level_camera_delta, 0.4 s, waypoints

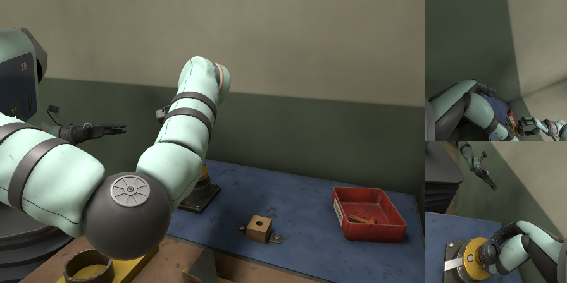R -58 291 647, 0 100 0, -29 0 96, 35, tips 11 14 104, 21 62 105, 5 62 105. L -298 290 846, 68 -31 -67, -73 -24 -63, 81, tips 13 10 103, 18 -89 104, 3 -90 105. Camera 394, -1 37 93, 100 3 0

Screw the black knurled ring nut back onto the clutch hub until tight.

R500501500501595500485t504515498i499493499m500493498 L500500500500500500500t500500500i500500500m500500500
